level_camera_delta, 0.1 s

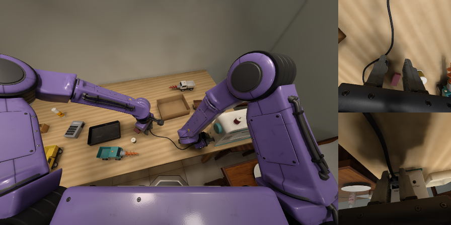R 211 628 239, 63 77 15, -23 0 97, 20. L -121 593 292, 0 100 0, -48 0 -88, 35. Base. Head 0 55. Camera 1462, 0 82 57, 100 0 0

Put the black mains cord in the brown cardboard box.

R500500500500500500480 L514515500500504500498 B500500500
